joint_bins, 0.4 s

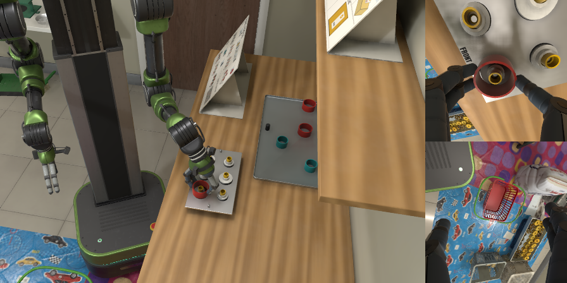R joints 0 -46 126 0 -100 0, 173 -220 784, 34 0 -94, 94 0 34, 126, tips 0 -75 146, 12 74 147, -12 74 147. L joints 3 -8 120 -23 -79 -146, 444 279 894, 0 0 -100, 78 62 0, 50, tips 0 33 145, 12 -33 147, -12 -34 147. Torso joints 658. Base. Camera 1271 18 2012, -66 23 -72, 31 95 3

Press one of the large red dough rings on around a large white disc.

128 128 128 128 128 128 255 128 128 128 128 128 128 128 128 128 128 127 121 127 135 131 67 128 109 116 128 144 121 128 144 121 128 128 128 128
